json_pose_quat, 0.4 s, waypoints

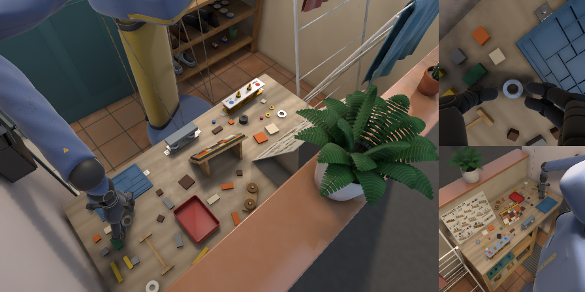R 290 -933 22, 1 -2 -100, -37 93 -2, 47, tips 0 -36 159, 15 34 160, -15 34 160. Base. Camera 722 -1112 1009, -19 51 -84, 93 36 1
{"arm": {"position": [0.290, -0.933, 0.022], "rotation": [0.002, -0.188, 0.982, -0.011], "gripper": 0.047, "thumb": [0.000, -0.036, 0.159], "index": [0.015, 0.034, 0.160], "middle": [-0.015, 0.034, 0.160]}, "base": [0.000, 0.000, 0.000]}

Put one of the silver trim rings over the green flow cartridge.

{"arm": {"position": [0.292, -0.934, 0.001], "rotation": [0.003, -0.188, 0.982, -0.015], "gripper": 0.048, "index": [0.015, 0.035, 0.160], "middle": [-0.015, 0.035, 0.160]}}
